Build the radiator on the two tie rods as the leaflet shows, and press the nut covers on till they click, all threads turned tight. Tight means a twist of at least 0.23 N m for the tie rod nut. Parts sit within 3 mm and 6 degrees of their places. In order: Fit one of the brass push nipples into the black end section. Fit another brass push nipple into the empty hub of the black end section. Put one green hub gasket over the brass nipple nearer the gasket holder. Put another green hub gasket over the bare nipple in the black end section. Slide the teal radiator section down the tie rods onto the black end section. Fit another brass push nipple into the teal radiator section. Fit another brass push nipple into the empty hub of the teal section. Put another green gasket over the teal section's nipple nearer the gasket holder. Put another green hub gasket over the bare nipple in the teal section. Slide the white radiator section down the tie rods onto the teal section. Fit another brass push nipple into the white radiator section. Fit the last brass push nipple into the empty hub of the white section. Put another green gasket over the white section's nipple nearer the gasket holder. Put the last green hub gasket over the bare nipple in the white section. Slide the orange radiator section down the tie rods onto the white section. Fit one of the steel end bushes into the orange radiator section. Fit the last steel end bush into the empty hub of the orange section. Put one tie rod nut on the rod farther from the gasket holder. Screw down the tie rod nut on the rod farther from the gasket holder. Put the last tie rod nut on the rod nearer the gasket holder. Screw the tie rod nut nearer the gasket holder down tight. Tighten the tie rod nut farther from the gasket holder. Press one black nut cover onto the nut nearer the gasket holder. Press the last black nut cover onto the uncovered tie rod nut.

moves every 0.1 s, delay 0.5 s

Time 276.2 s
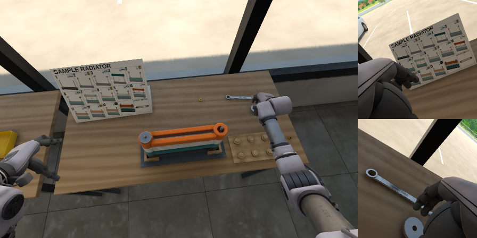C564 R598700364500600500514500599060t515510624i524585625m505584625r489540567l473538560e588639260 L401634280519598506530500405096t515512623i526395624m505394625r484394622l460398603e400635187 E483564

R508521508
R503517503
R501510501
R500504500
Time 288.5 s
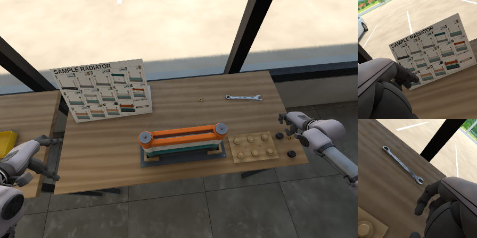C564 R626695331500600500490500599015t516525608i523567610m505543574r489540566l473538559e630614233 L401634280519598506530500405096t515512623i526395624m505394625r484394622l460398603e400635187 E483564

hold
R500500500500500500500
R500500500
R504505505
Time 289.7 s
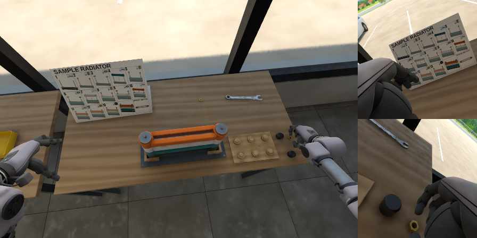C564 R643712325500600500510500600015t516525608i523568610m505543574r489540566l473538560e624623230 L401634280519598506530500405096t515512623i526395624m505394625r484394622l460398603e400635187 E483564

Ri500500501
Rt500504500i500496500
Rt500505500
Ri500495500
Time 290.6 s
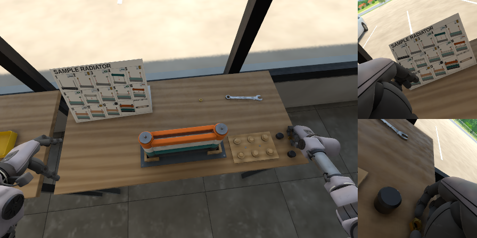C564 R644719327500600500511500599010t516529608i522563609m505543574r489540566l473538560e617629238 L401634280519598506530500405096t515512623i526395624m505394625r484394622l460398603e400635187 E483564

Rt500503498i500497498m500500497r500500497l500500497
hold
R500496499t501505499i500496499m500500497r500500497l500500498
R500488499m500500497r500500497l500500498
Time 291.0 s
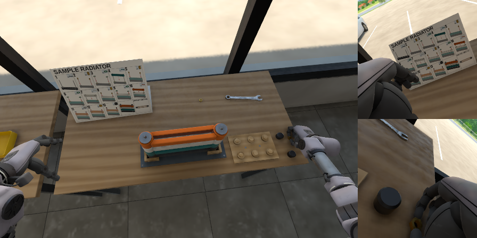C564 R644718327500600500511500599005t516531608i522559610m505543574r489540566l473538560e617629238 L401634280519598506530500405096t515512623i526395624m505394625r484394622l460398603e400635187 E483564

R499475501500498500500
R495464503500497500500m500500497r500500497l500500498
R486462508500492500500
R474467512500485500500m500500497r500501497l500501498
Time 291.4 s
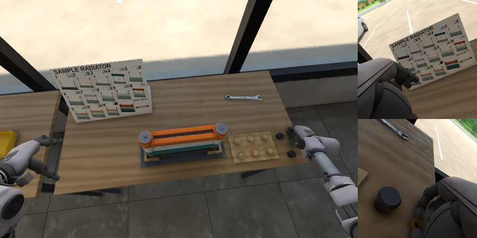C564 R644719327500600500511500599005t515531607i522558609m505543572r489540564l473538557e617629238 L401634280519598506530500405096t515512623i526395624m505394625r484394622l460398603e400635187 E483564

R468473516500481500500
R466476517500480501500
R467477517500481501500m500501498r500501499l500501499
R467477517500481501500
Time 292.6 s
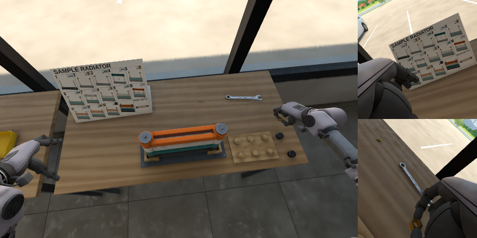C564 R617687341501600500455500589005t515531608i522558610m505545564r488542557l472540552e628615241 L401634280519598506530500405096t515512623i526395624m505394625r484394622l460398603e400635187 E483564

R468478517500481501500
R467477517500481500500
R467477517500481500500
R467478516499481500500
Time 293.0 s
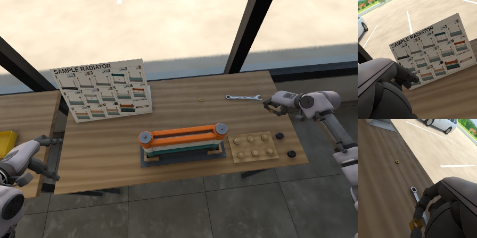C564 R603677348500600500432500574005t515531608i522558610m505545564r488542557l472540552e622618250 L401634280519598506530500405096t515512623i526395624m505394625r484394622l460398603e400635187 E483564

R468479517499481500500
R468478517500481500500
R467477517500481500500
R467477517500481499500
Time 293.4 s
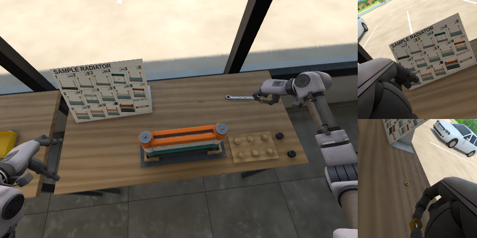C564 R587667356500600501413500549005t515531608i522558610m505545564r488542557l472540552e608622266 L401634280519598506530500405096t515512623i526395624m505394625r484394622l460398603e400635187 E483564

R467478517500481499500
R467478517500480500500
R470480515500482500500
R475482513500486500500
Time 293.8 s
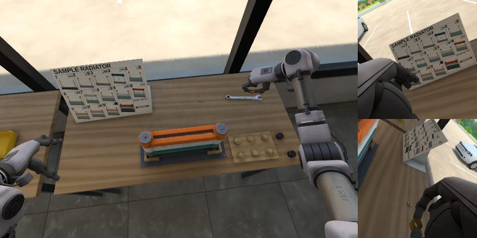C564 R576659362500600500403499526005t515531608i522558610m505545564r488542557l472540552e596621277 L401634280519598506530500405096t515512623i526395624m505394625r484394622l460398603e400635187 E483564

R485489507500491499500
R494495503
R499500500
hold
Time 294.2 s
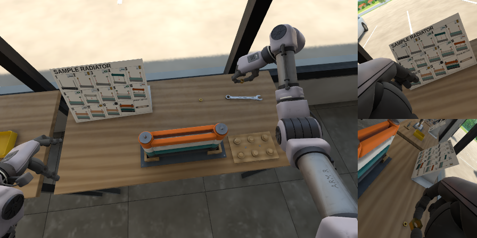C564 R562650369500600500400500498005t515531608i522558610m505545564r488542557l472540552e579613292 L401634280519598506530500405096t515512623i526395624m505394625r484394622l460398603e400635187 E483564

hold
hold
Rt500503499i499495497
hold
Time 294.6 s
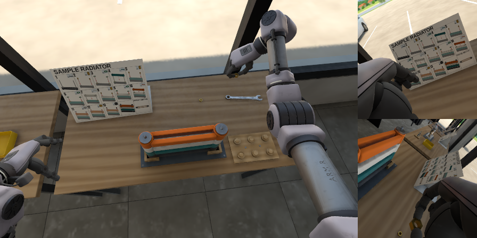C564 R556646372500600500401500487005t515531608i522558610m505545564r488542557l472540552e570603299 L401634280519598506530500405096t515512623i526395624m505394625r484394622l460398603e400635187 E483564

hold
B499501500
B498506500
R500500499 B496515500
B494525500
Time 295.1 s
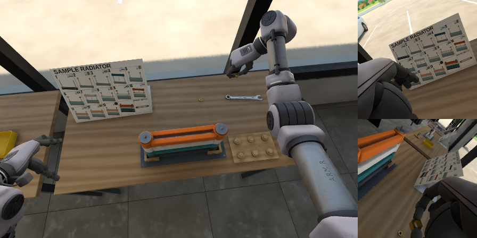C564 R557646372500600500401501487005t515531608i522558610m505545564r488542557l472540552e570603299 L401634280519598506530500405096t515512623i526395624m505394625r484394622l460398603e400635187 E483564

B491534500
B489542500
B487550500
B485557500
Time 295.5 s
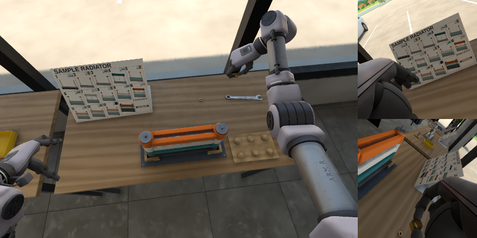C564 R557646372501600501401501487005t515531608i522558609m505545564r488542557l472540552e570604299 L401634280519598506530500405096t515512623i526395624m505394625r484394622l460398603e400635187 E483564

B483563501
B483566501
B482569500
B482569500
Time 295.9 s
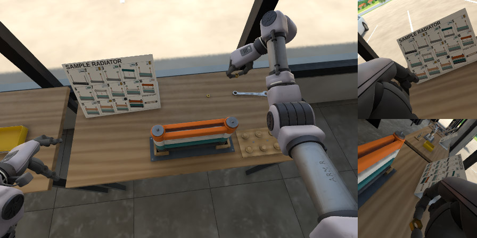C564 R557646372501600500401501487005t515531608i522558609m505545564r488542557l472540552e572604300 L401634280519598506530500405096t515512623i526395624m505394625r484394622l460398603e402635189 E483564

B482569500
B483568500
B483565500
B484560500
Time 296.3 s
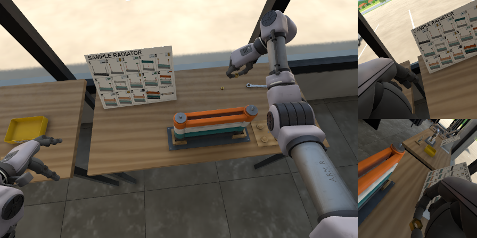C564 R557646372500600500401501487005t515531608i522558609m505545564r488542557l472540552e573604301 L401634280519598506530500405096t515512623i526395624m505394625r484394622l460398603e403635189 E483564

B485556500
B487550500
B490542500
B492534500
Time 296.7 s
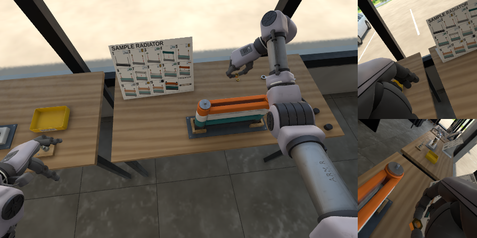C564 R556646371500600500401500487005t515531608i522558609m505545564r488542557l472540552e573604301 L401634280519598506530500405096t515512623i526395624m505394625r484394622l460398603e403635189 E483564

B494525500
B496515500
hold
hold
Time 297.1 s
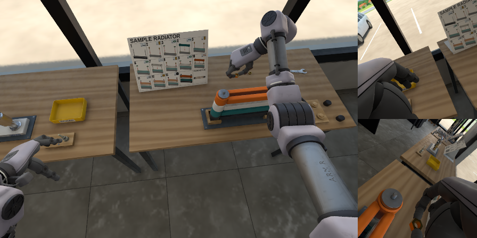C564 R556646371500600500401500487005t515531608i522558609m505545564r488542557l472540552e572604300 L401634280519598506530500405096t515512623i526395624m505394625r484394622l460398603e402635188 E483564

R501500499 B500500500
R498506492t502504499
R495513483
R494517479
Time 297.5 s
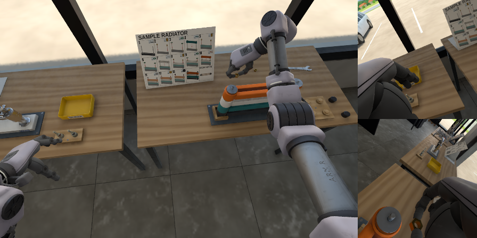C564 R556646371500600500401500487005t515531608i522558609m505545564r488542557l472540552e570604299 L401634280519598506530500405096t515512623i526395624m505394625r484394622l460398603e400635187 E483564

R496517481
R497514489
R499511497
R500508501
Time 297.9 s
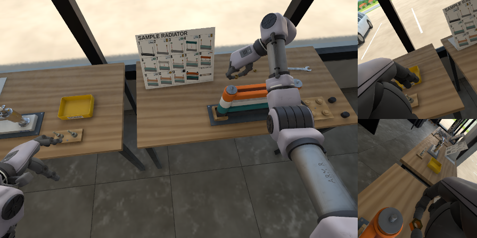C564 R556647370501600501401501488005t515531608i522558609m505545564r488542557l472540552e571606298 L401634280519598506530500405096t515512623i526395624m505394625r484394622l460398603e400635187 E483564

R500506501
R500506500
R500506500
hold
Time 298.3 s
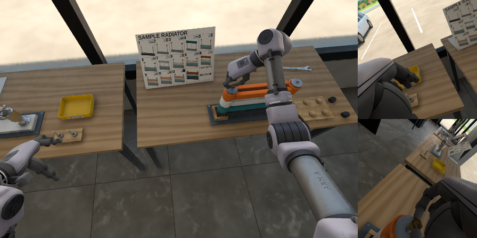C564 R554654363501600501401501487006t516531608i522558609m505545564r488542557l472540552e574617291 L401634280519598506530500405096t515512623i526395624m505394625r484394622l460398603e400635187 E483564

hold
hold
R501500500500508500500t500506498i499493497
R502500501500518500500t501508497i500492496l500500499
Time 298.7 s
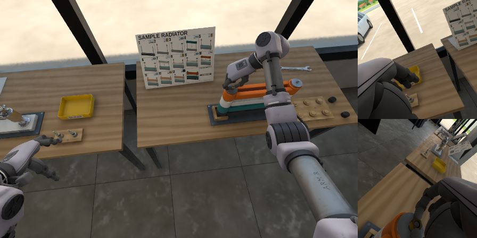C564 R554657363500600500401500487006t516531608i522558609m505545564r488542557l472540552e573617291 L401634280519598506530500405096t515512623i526395624m505394625r484394622l460398603e400635187 E483564

R503500501500533500500m500500499r500501499
R503501501500546500500
R503501500501553500500l500501499
R503501500501555500500
R502501499501555500500
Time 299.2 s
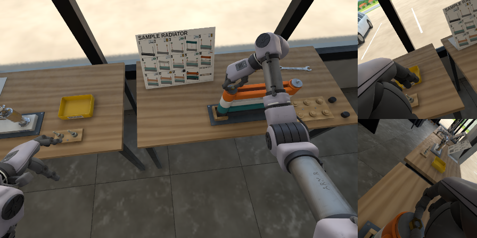C564 R554657363500600500400500491005t516531608i522558609m505545564r488542557l472540552e574618290 L401634280519598506530500405096t515512623i526395624m505394625r484394622l460398603e400635187 E483564

R502500499501554501500
R502500499501555501500
R502501499500555500500
R501500499500556499500
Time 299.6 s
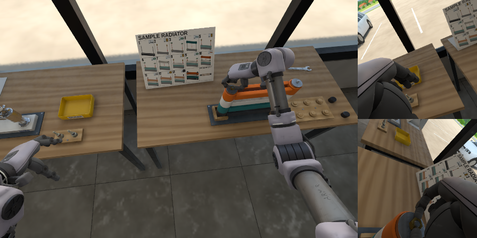C564 R555657364501600500412501548005t516531608i522558609m505545563r488543556l472540551e582629277 L401634280519598506530500405096t515512623i526395624m505394625r484394622l460398603e400635187 E483564

R501500498500556499500
R500500498500555499500
R500500498500556499500
R499500499500555499500
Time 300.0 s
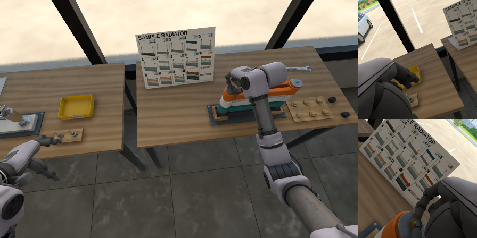C564 R556657363500600500470500596005t516531608i522558609m505545563r488543556l472541551e574639266 L401634280519598506530500405096t515512623i526395624m505394625r484394622l460398603e400635187 E483564

R499500499500554500500
R498500499500555500500
R498500499500552499500t501506498i499494497
R498500500499541499500t501502499i500498499
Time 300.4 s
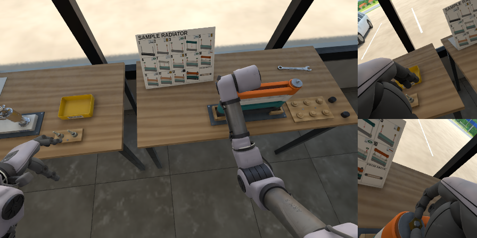C564 R556657363500600500547500588005t516531608i522558609m505545563r488543556l472541551e554641266 L401634280519598506530500405096t515512623i526395624m505394625r484394622l460398603e400635187 E483564

R499500500499526500500t501500500i500501500
R500500500499506500500t501499500
R500500500500487500500t501499500i500501500
R501500501500468500500t500499500i500501500
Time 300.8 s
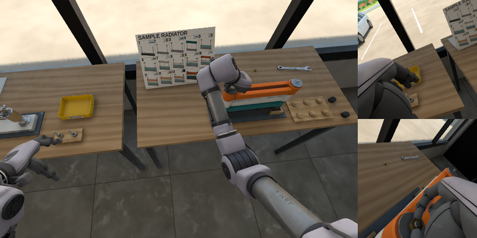C564 R556657362499600501596500530005t515531608i522558609m505545563r488543556l472541551e542632276 L401634280519598506530500405096t515512623i526395624m505394625r484394622l460398603e400635187 E483564

R501500501499454500500t500497500i500503500
R502500501499446500500i500503500
R501500501500444500500
R501500502501443500500t501500500i500503500m500499504r500498504l500499503
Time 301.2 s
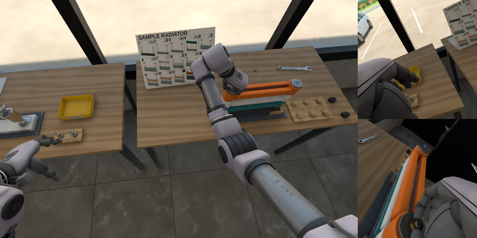C564 R556657362501600500600499491007t515530608i522559609m505545563r488543556l472541551e540624284 L401634280519598506530500405096t515512623i526395624m505394625r484394622l460398603e400635187 E483564

R501500502501443500500t500502500m500500506r500499505l501498505
R501500502500443500500t500502500m500500506r500499505l501498506
R500499502500444500500m500500506r500499505l500498505
R499499502500444500500m500499505r500499504
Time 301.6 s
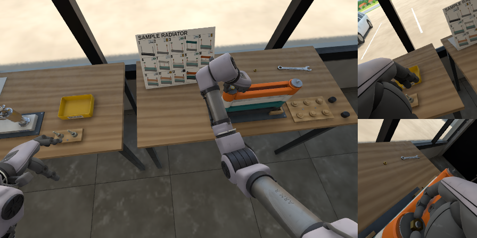C564 R556657362500600500588500548011t515527608i522562609m505545563r488543556l472541551e544634274 L401634280519598506530500405096t515512623i526395624m505394625r484394622l460398603e400635187 E483564

R499500502499444501500r500499503
R499500502499443501500m500500501l500500501
R499499501499443501500
R498499500499443501500
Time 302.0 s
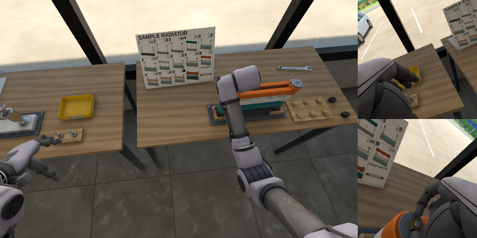C564 R556657363501600500526500597011t515528608i522564609m505544569r488542561l473538556e559641265 L401634280519598506530500405096t515512623i526395624m505394625r484394622l460398603e400635187 E483564

R498499501499443501500m500500501r500500501
R499499501499445501500
R499499500499447501500t500501500i500499500
R498499499499459501500t500505500i499496500
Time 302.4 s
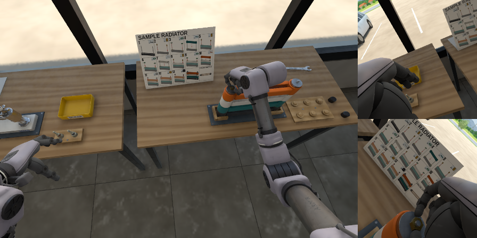C564 R556657364502600500448501586011t515528608i522564609m505543574r489540565l473537559e578637269 L401634280519598506530500405096t515512623i526395624m505394625r484394622l460398603e400635187 E483564

R498499499499473500500
R500500499499495499500i499495500
R500500500499513500500t501497500i500498500
R501501500500532500500t501501499i500498499m500500499r500500499
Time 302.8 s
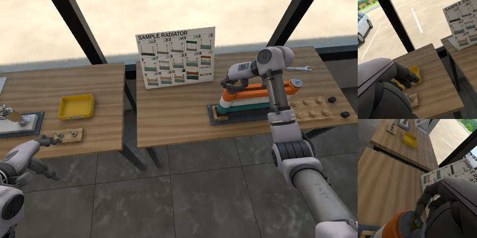C564 R555657364502600501402501521011t515528608i522564609m505543574r489540566l473537559e579625283 L401634280519598506530500405096t515512623i526395624m505394625r484394622l460398603e400635187 E483564

R502501500500547500500t501505497i500496497m500500497r500500497l500500498
R503501499500554500500t501508497i500493496
R502500500501557501500m500500497r500500497l500500497
R502499500501557501500t501507498i499492497m500500497r500500497
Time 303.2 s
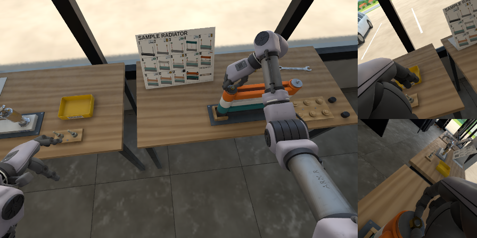C564 R555657364501600501401501483005t515532609i522561610m505543574r489540566l473537559e572616292 L401634280519598506530500405096t515512623i526395624m505394625r484394622l460398603e400635187 E483564

R501499499501557501500m500500497r500500497l500500498
R501500499501556500500m500500497r500500497l500500498
R501500499501556499500t502507497m500500497r500501497l500500498
R501500499501557499500
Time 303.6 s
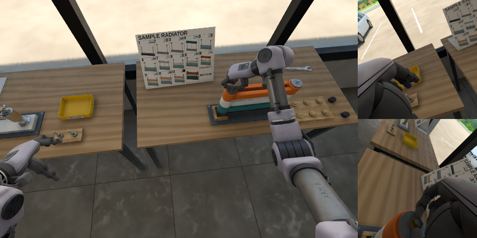C564 R555657364501600500408501540004t515532607i522559609m505543572r489540564l473537558e581628279 L401634280519598506530500405096t515512623i526395624m505394625r484394622l460398603e400635187 E483564

R501500499500557499500m500500497r500501498l500501498
R500500499500556499500
R500500499500557499500
R499500499500556499500m500501498r500501499l500501499
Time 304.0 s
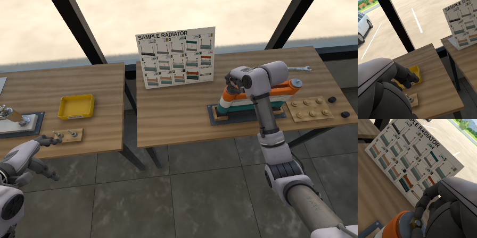C564 R556657363500600500465500594004t514533608i522559609m505543568r489540560l473537555e575639267 L401634280519598506530500405096t515512623i526395624m505394625r484394622l460398603e400635187 E483564

R499500499500557499500
R499500499499557499500
R499499500499553499500t503506498i500496498l500501499
R499499500499542499500t501502499i500499499l500500499
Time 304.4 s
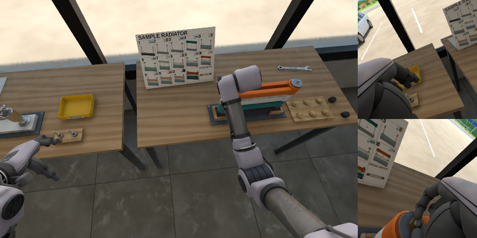C564 R556657363499600500545500589004t514532608i522558609m505543565r488541557l473538553e555641266 L401634280519598506530500405096t515512623i526395624m505394625r484394622l460398603e400635187 E483564

R499499500499527500500t501500500i500501500l500499500
R500499500499513500500t500499500
Ri500501500l500500501
Rt501499500
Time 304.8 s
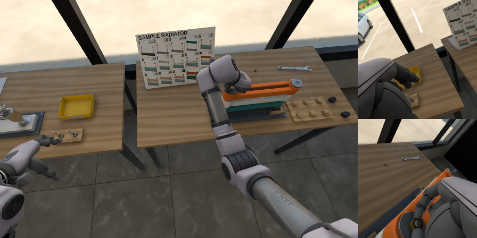C564 R556657362500600501595500531004t514532608i522558609m505544563r488542556l472539552e543632276 L401634280519598506530500405096t515512623i526395624m505394625r484394622l460398603e400635187 E483564

Rt501497500i500503500
hold
Rt500497500
R500501500500495500500t501500500i500502500m500499504r500499503l500499502
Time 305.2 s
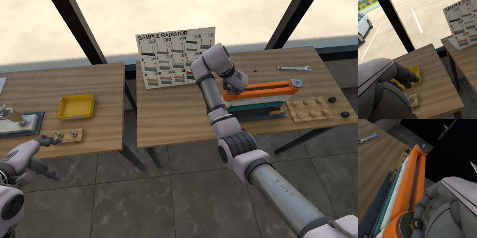C564 R555657362501600501599500487007t514530608i522559609m505544563r488542556l473539551e539623285 L401634280519598506530500405096t515512623i526395624m505394625r484394622l460398603e400635187 E483564

R501500500500487500500t501501500i500502500m500500506r500499505l500499504
R501501500500472500500m500500506r500499505l500499505
R501501500500456500500m500500506r500499505l500499505
R501501500500447500500t500501500m500499505r500499504
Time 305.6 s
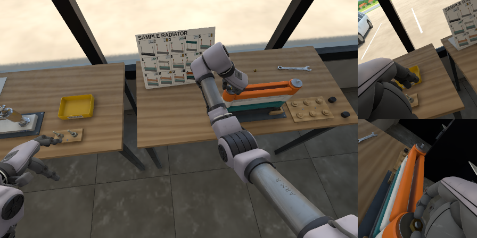C564 R556657362501600500599499487011t514527608i522562609m505544563r488542556l473539552e539622285 L401634280519598506530500405096t515512623i526395624m505394625r484394622l460398603e400635187 E483564

R502500501500445500500r500499503
R502499502500444500500m500500502r500500502
R501499502500443499500
R500500502500444500500
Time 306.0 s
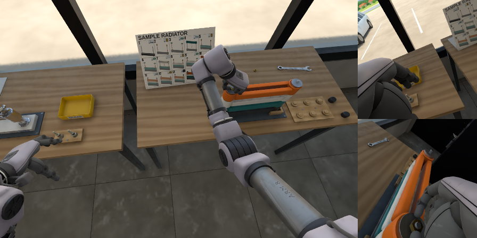C564 R556657362500600501600499507012t515527608i522564609m505544568r488541561l473538556e541627281 L401634280519598506530500405096t515512623i526395624m505394625r484394622l460398603e400635187 E483564

R500500502500444500500
R500500502500443500500
R499500502499443501500
R499500502499443501500
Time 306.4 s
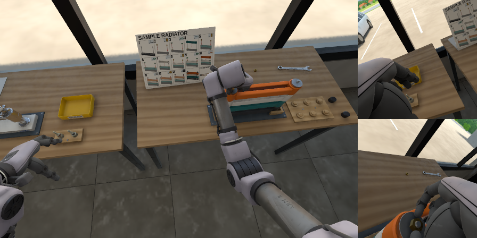C564 R556657362500600500558500581011t515528608i522564609m505543574r489540566l473537559e553640267 L401634280519598506530500405096t515512623i526395624m505394625r484394622l460398603e400635187 E483564

R499499501499443501500
R499499501499444501500
R499499501499444501500
R499499501499445501500
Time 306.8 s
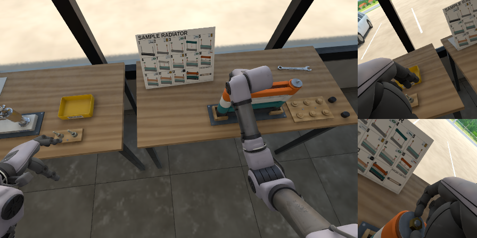C564 R556657363502600500492500600011t515528608i522564609m505543574r489540566l473537559e568641265 L401634280519598506530500405096t515512623i526395624m505394625r484394622l460398603e400635187 E483564

R499499500499444501500
R498499499499455501500t500504500i499496500
R498499499499469500500t500505500
R499500499499489499500i499496500
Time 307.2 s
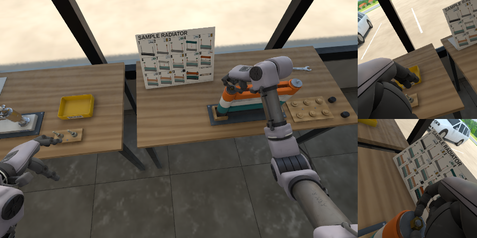C564 R555657363502600501422501562011t515528608i522564609m505543574r489540566l473537559e581632273 L401634280519598506530500405096t515512623i526395624m505394625r484394622l460398603e400635187 E483564

R500500500499507500500t500503500i500500501
R502501500500527500500t501500499i500499499
R502501500500543500500t501503498i500495498m500500498r500500498l500501498
R502501499500553500500t501506497i499492496m500500497r500500497l500500497
